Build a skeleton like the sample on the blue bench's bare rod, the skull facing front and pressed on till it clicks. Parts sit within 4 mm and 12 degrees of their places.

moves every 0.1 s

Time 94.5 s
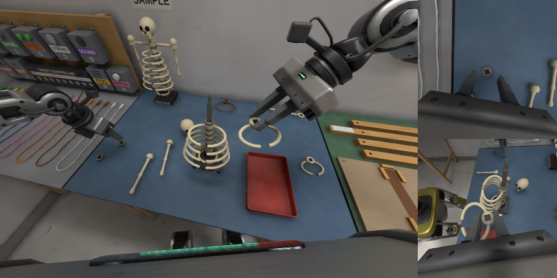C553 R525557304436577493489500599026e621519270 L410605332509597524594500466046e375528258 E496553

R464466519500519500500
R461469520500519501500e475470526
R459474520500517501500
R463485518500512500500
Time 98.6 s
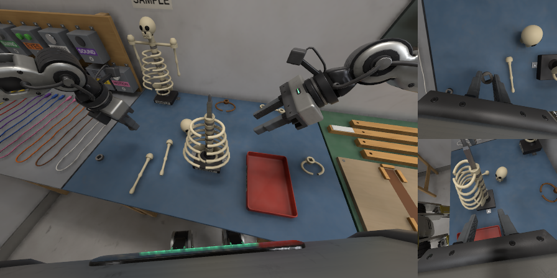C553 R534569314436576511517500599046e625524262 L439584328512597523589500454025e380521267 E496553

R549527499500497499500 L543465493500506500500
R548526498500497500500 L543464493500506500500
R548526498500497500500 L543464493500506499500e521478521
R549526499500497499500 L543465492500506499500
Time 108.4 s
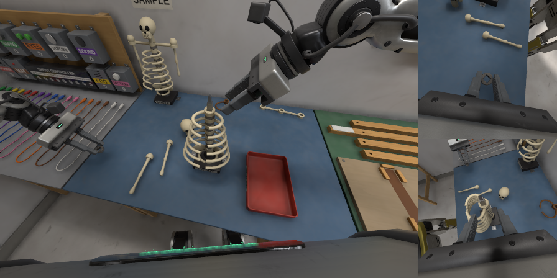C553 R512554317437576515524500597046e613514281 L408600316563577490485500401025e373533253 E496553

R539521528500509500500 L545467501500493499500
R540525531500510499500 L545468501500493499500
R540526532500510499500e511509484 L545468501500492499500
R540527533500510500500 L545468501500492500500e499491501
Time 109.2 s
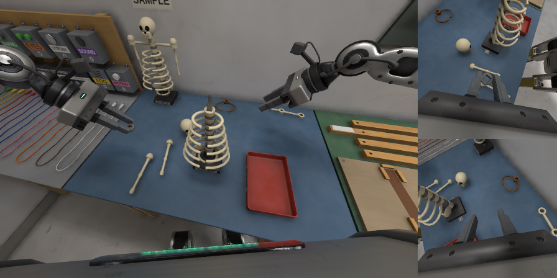C553 R546575343444576532550501586046e622524270 L447572316564577504506500400025e373526253 E496553

R541526533500511499500 L545469501500493500500
R541526532500511499500 L545469501500492499500
R541526532501510500500 L545468501500492499500
R540526532501510500500 L545468501500493500500
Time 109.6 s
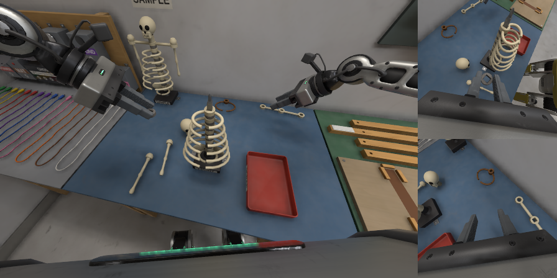C553 R564586357450577540563500578046e621528271 L466558317563577511517500401025e377520263 E496553

R541526533500510500500 L546468501500493500500
R541526532500510500500 L546469501500493499500e524472528
R540526531500510499500 L547473501500493499500
R537523529500508499500 L547479501500494500500
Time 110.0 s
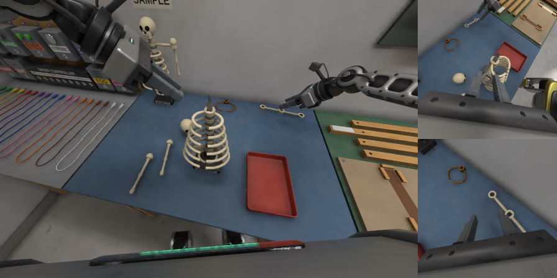C553 R582598371456577547574500568046e617533277 L486546317562577518527500404025e388509275 E496553

R528519523500505500500 L542489501500496500500
R519513516501503500500 L534498500500498499500
R511507508 L521503499
R505503504 L511503500
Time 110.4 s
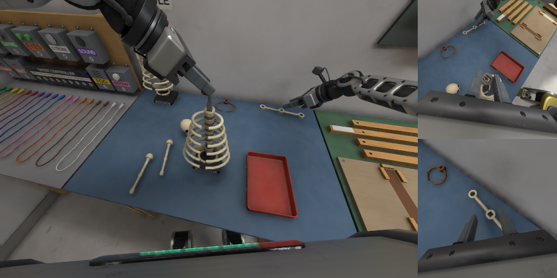C553 R591604378459576549577500564046e612538282 L501543317561577520531500405025e398503283 E496553

R502501502 L504502500
hold
hold
hold
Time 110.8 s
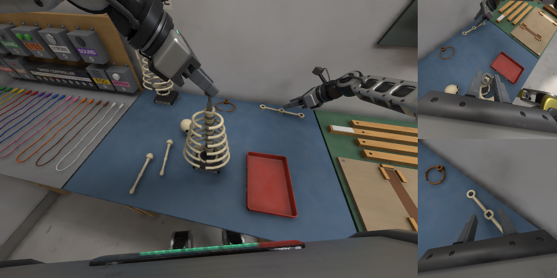C553 R591604378459576550577500564046e612539283 L502544317561576520531500405025e399503284 E496553

R498507503 L499508500
R496515505 L499517500
R494522507 L499522501
R494524507500501500500 L500521500e501504502
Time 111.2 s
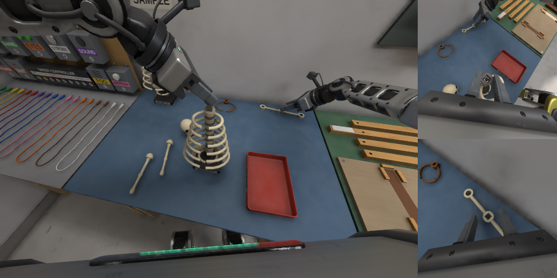C553 R590611381459577549577500564046e609542286 L502551317562576520531500405025e399506285 E496553

R496519505 L500518499
R498512503 L500513500
L500507500
hold
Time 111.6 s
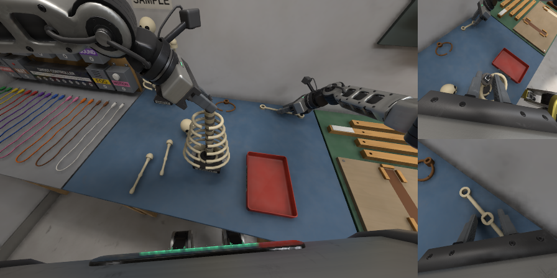C553 R589615382459576550577500563046e606546288 L502555317562576520531500405025e399507285 E496553

hold
R500500500500500500460 L500500500499500500520
R500501500500500500460
R500501500500500500474 L500500500500500500500
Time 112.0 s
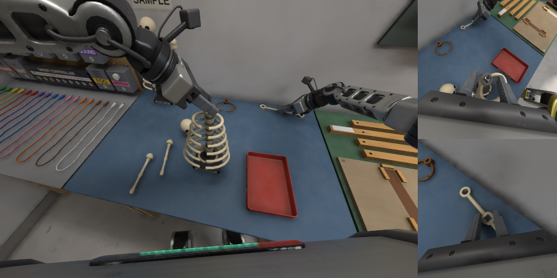C553 R589615382459576550577500563026e606545288 L501555317562576519531499405045e399507285 E496553

hold
hold
hold
R499490499 L492495498
R497479498 L483489495
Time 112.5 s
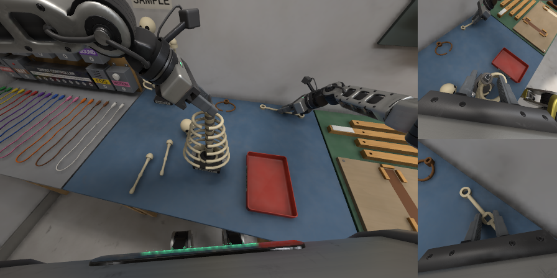C553 R588614382459577550577500563026e606545287 L500555316561576519531500405045e398507284 E496553

R488467492500499500500 L477485493500499501500
R476463483500498500500 L475487493500498501500
R468463476500498500500 L477497498499495503500
R463466473500498500500e516471483 L479508505498491505500
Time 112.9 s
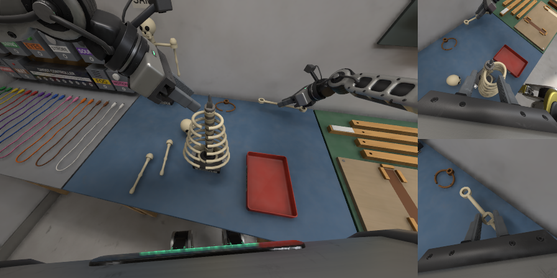C553 R582601377459577549576500564026e614534281 L491550314560577521533500406045e390507277 E496553

R461468472499498500500 L481518510497487507500
R460468472499498501500 L481525512496485508500
R460469471499497501500 L481527513495484509500
R461469472 L481527513494483509500
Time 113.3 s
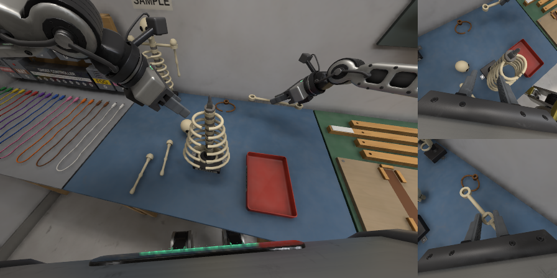C553 R563586364457577548574500567026e618525275 L482560319545585528553500415045e391506278 E496553

R461469472500498500500 L480527512494483508500e509496506
R460468472500498500500 L480526512494483508500
R461468472500498501500 L481525512494483507500
R461468472499497501500e497485502 L481526511493483507500
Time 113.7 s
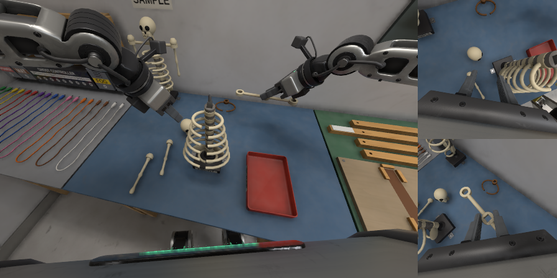C553 R548573353456577547573499569026e619520273 L475569324529591529571500429045e394505281 E496553

R461469472e494483506 L481527511492484506500
R461469472500498500500e492483508 L481526511492484506500
R461469473500498500500e490482510 L481526510492483505500
R461468473500498500500e487480512 L481525510492483505500
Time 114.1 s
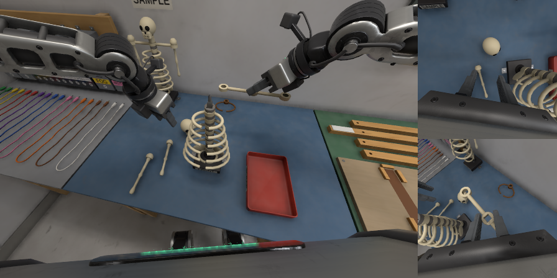C553 R530558340454576545570500571026e616513276 L466582329513597522587500451045e398508285 E496553

R461469472500498500500e484477513 L482525510491484504500
R461470472500497500500 L482526510491484504500
R460472471 L483526510491483503500
R459478471499498501500 L484525509491484503500
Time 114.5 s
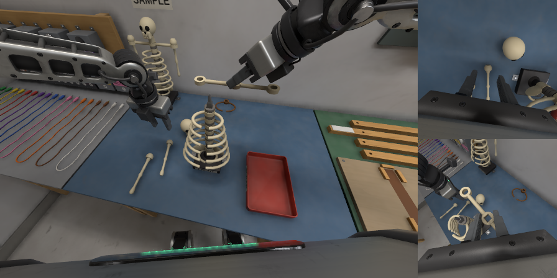C553 R513546327453577544568499573026e608502282 L458593334503599511597500475045e401513289 E496553

R463489474 L488524507492485502500
R471498479e476482511 L495522504493488501500
R482502486 L505518499496492500500
R490503492 L513514495498496500500
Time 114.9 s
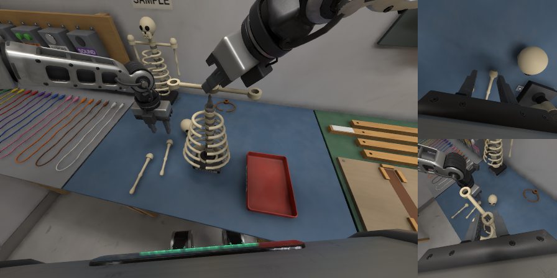C553 R501543319452577543567500574026e598495287 L455602335500600501600500491045e405518293 E496553

L513509495
L509505497
L505502498
R500500500 L503501498500500500500
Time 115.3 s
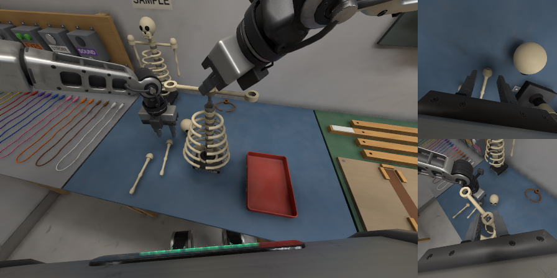C553 R499543318452577543567501574026e597495288 L460605334500600500600500493045e408519294 E496553

hold
hold
hold
R500507500 L501507500
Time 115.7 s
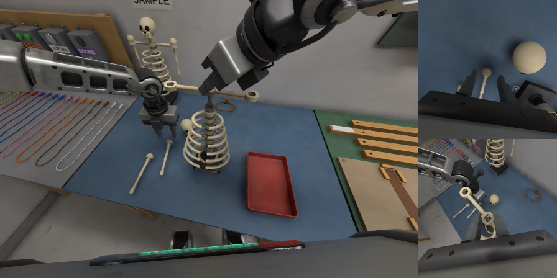C553 R499544318452577543567501574026e597495288 L460606333500600500600500494045e408519295 E496553

R500515500 L501516500
R500518500 L501522499
R500517500 L500523500
R500514500 L501518500
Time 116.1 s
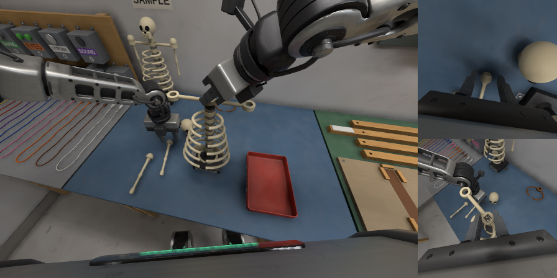C553 R499551318452577543567500574026e597498290 L460615333500600500600500494045e409524296 E496553

R500510500 L500511500
R500505499 L500504500
hold
R500501500500500499500
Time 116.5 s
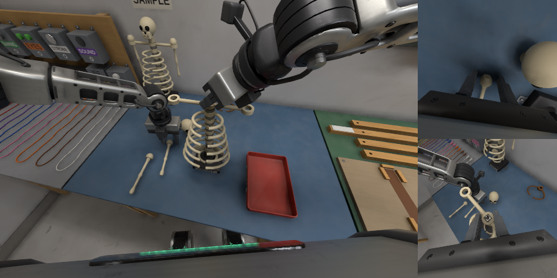C553 R499553318452576543567500574026e597499291 L461617333500600500600500494045e410526296 E496553

R500501500500500499520 L500500500500499500460
L500501500500499500460
L500501500500500500470
hold
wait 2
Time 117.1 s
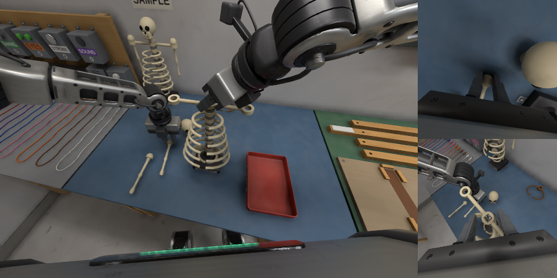C553 R499553318453577543567500574046e596499291 L461617333500600500600500494023e410526296 E496553

R506494495 L500491500
R513489489 L499478501501501500500e496485497
R519484484500499500500 L498463504506504499500e491475493
R523482482500498500500 L496456507510508499500
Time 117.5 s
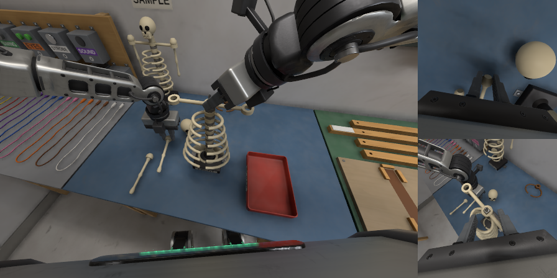C553 R504549313452577543567500574046e602498286 L460608334501600504600500491023e408520295 E496553

R528481483500492500500 L495455509513511498500
R533483486500486500500 L495458510515512498500
R535484489500483500500 L496460511515512497500
R534485490500482500500 L495460511514512496500
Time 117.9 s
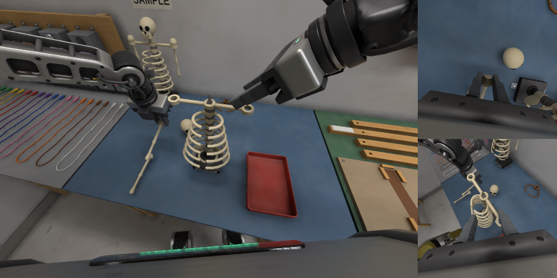C553 R517541307446576535553500585046e617506271 L458590338506597524597500475023e399511287 E496553

R533486490499481500500 L495460510514512495500
R534486490499481500500 L496460510515511495500e479490476
R534486490500481500500 L496460510514512494500e481493476
R535486490500481499500 L496459509514512494500
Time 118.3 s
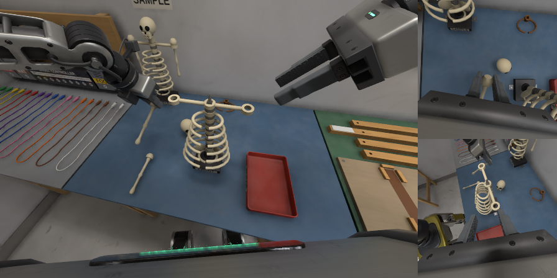C553 R532535303438576518528500596046e625516258 L456572342519589542591500458023e390507277 E496553

R535485490500481499500 L496459509514512493500
R535485490500481500500 L497459509513512492500
R535486490499482500500 L497459508512512491500
R533488491499483499500 L497459508512512491500
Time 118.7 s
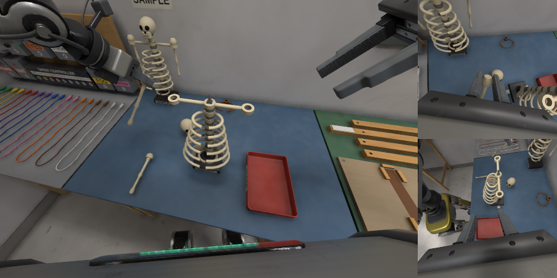C553 R547529298435576501501500600046e627520252 L455554346538576553582500442023e382509267 E496553

R526490493500486499500 L497459508512512491500
R519493495500490499500 L497459508512512490500e492506488
R511496498 L497459507512512489500e493506489
L497458506511512489500
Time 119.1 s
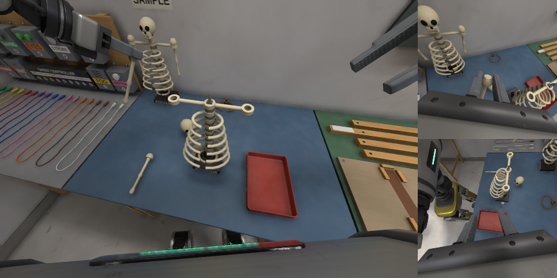C553 R555525295436576491486500599046e628521251 L454536349558559556570500429023e378512261 E496553

R500500501500499500500 L499460504510512489500
L502462501510512488500
L510469493509512488500
L518475483509512487500
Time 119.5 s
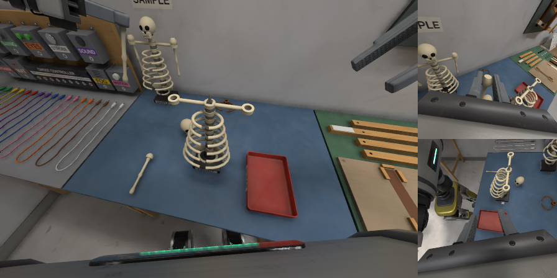C553 R555525296436576491485500599046e627521251 L455520349576540552557500417023e377516261 E496553

L527482473508512487500
L533489466508512487500
L538494461507512487500
L539498460505511487500
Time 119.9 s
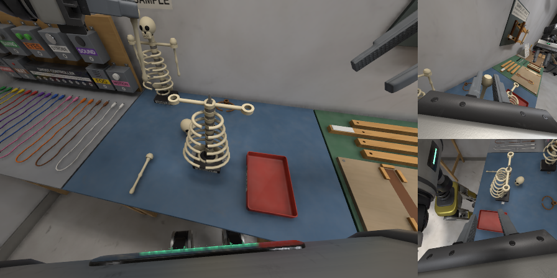C553 R555525296436576491485500599046e627521251 L468515335589518541541500409023e375522258 E496553

L534500464504509489500
L526501472503507492500
L517501482502504495500
L509501490501503498500
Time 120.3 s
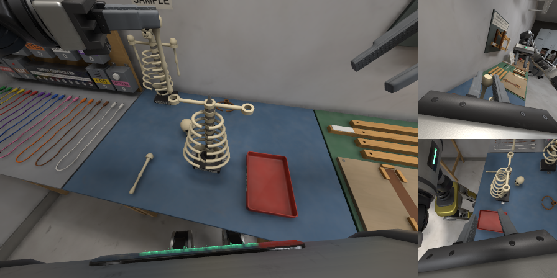C553 R555525296436576491485500599046e627521251 L480515323595505532532500405023e375527258 E496553

L504500496
hold
hold
hold
L499504500498500499500
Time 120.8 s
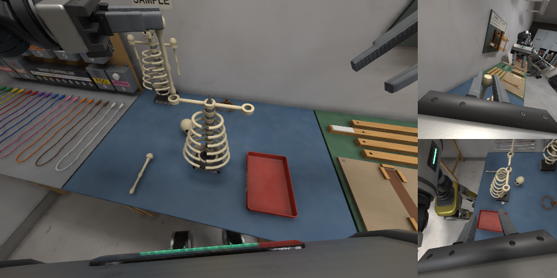C553 R555525296436576491485500599046e627521251 L481515322595505531531500405023e375527259 E496553

L499509500497500499500
L499513500
L500517500
L500526500e499509497
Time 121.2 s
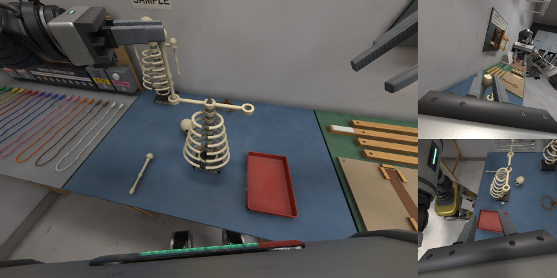C553 R555525296436576491485500599046e627521251 L481520322595505530531497405023e375530258 E496553

L500534500
L500539500
L500541499
L500538500
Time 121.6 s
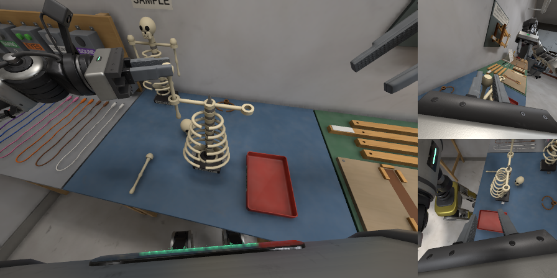C553 R555525296436576491485500599046e627521251 L481536322595505530531497405023e375537257 E496553

L500534500
L500526500
L500518500
L500513499
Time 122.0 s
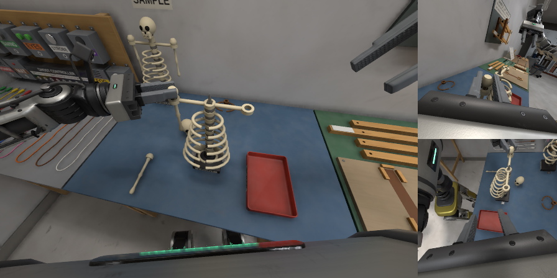C553 R555525296436576491485500599046e627521251 L481548322595505530531498405023e376543256 E496553

L500510499499500500523
L500505500
L500502500
hold
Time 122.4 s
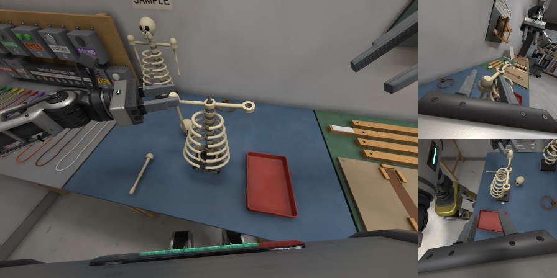C553 R555525296436576491485500599046e627521251 L481551322595505530531497405046e376545255 E496553

hold
hold
hold
hold
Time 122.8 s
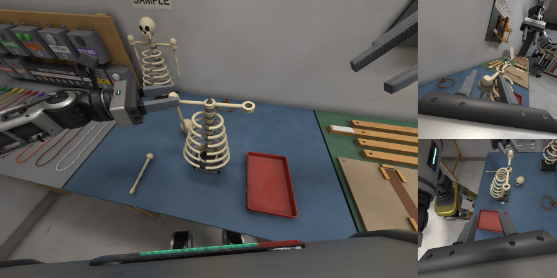C553 R555525296436576491485500599046e627521251 L480551322595505530531497405046e376545255 E496553

hold
hold
hold
hold
hold
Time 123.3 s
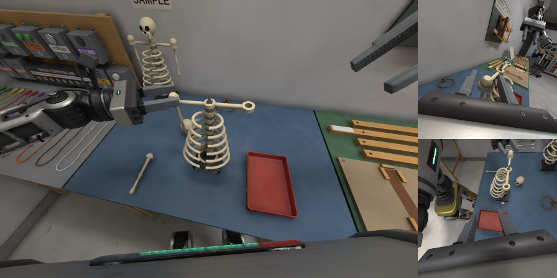C553 R555525296436576491485500599046e627521251 L480551322595505530531497405046e376545255 E496553

L490498497
L480497494
L475497492500499501500
L475498494500499503500
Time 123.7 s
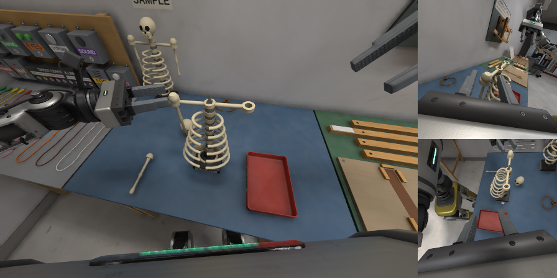C553 R555525296436576491485500599046e628521251 L474550320595505531531497405046e373542249 E496553

L481503500498497507500
L487508507496495511500
L492511511494493514500
L493512513493493515500
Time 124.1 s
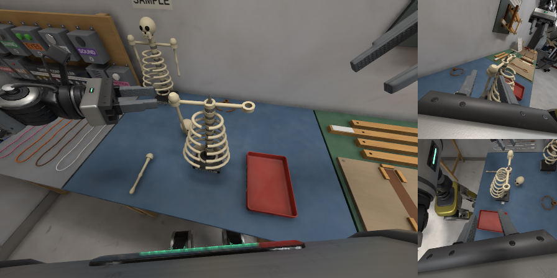C553 R555525296436576491485500599046e627521251 L467552321591521536538497407046e372536246 E496553

L493512514493492516500
L493513514492492516500
L493513514492492516500
L492513514491492516500
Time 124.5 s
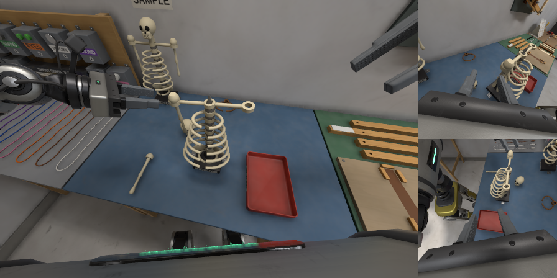C553 R555525296436576491485500599046e627521251 L465557326581542542547497412046e372531251 E496553

L492513513491492515500e505487519
L491513512490491515500
L491513511490491515500
L491513510490492514500
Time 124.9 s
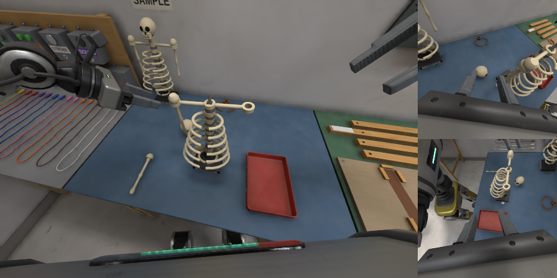C553 R555526296436576491485500599046e628521251 L461563332563564543558498419046e375526259 E496553

L491513508489492514500
L491513507488492514500
L491514506488492513500
L490515504488492513500
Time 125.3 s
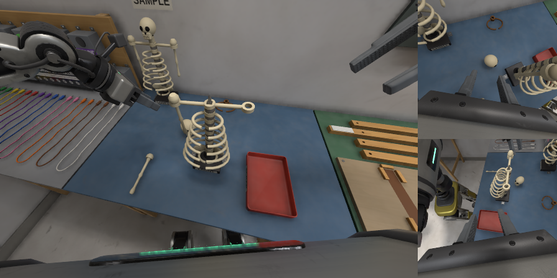C553 R555526296436576491485500599046e627521251 L457569336541584536569498427046e380523268 E496553

L490514502488492513500
L490514501487492512500e516489520
L490515499487492511500
L490514498487492511500
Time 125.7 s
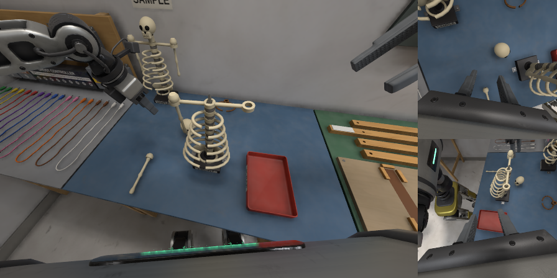C553 R555525296436576491485500599046e627521251 L452575336521595523577498437046e386519277 E496553

L490515496486492511500
L490515495485492511500
L490516494485492510500
L490516493485492509500
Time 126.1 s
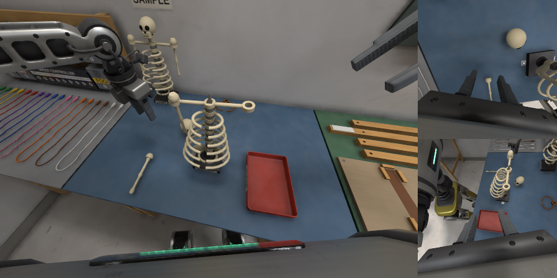C553 R555525296436577491485500599046e627521252 L449580335505600506584499445046e394518284 E496553

L489516492485492509500
L490516491485492509500
L490516490485492508500
L490516489484492508500
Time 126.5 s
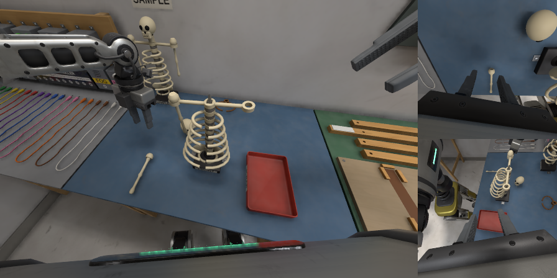C553 R555525296436576491485500599046e627521251 L444588331492598480591499458046e400521290 E496553

L490516489484492507500
L491515490484492506500
L491515490484492506500
L492515490484492506500
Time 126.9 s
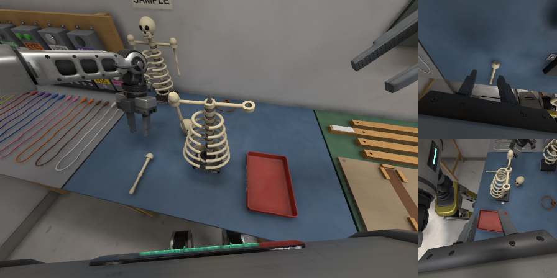C553 R555525296436577491485500599046e627521251 L439595326486589456595499469046e406526294 E496553

L496515490484493505500
L501514490486494504500
L510513492491496502500
L516512494496498501500
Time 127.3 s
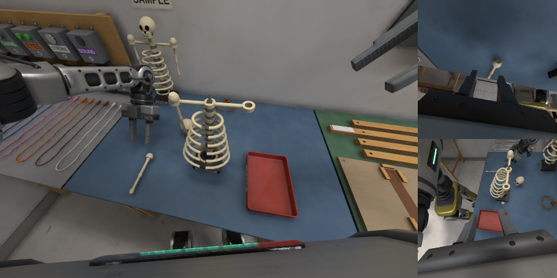C553 R555525296436577491485500599046e627521251 L440601322486577438598500478046e413533298 E496553

L515509496
L510505498
L505502500500500500500
L503501500
